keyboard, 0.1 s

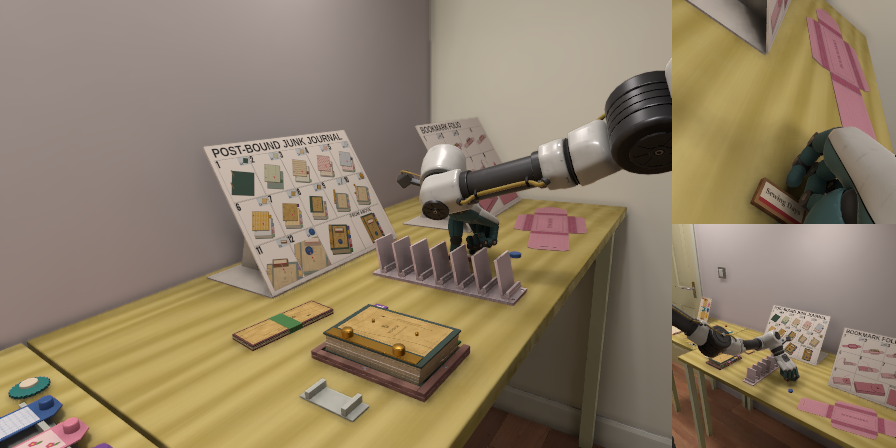R 247 313 878, 0 100 0, 73 0 68, 19, tips 17 23 107, 17 71 107, 7 44 74, -10 40 66, -21 39 60. Base. Camera 1092, -1 25 97, 100 5 0

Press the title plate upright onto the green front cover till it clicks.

> x2 thumb 1 3 -1 index 0 -3 0
